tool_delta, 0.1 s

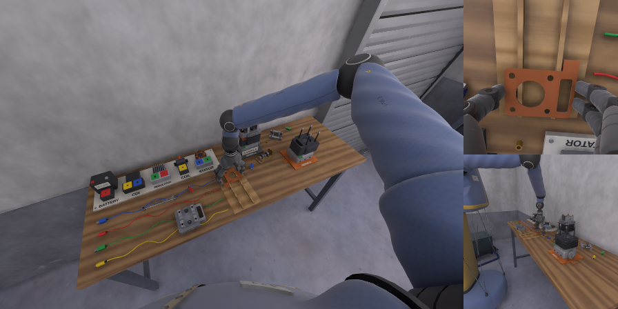R -8 778 551, -1 100 -1, -89 -1 -45, 110, tips 0 -68 177, 15 64 178, -15 64 178. Base. Head -4 47. Camera 805, 0 74 67, 100 0 0

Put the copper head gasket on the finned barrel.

R500499483500500500485t500507501i500495500m500494500 B500500500 E501500
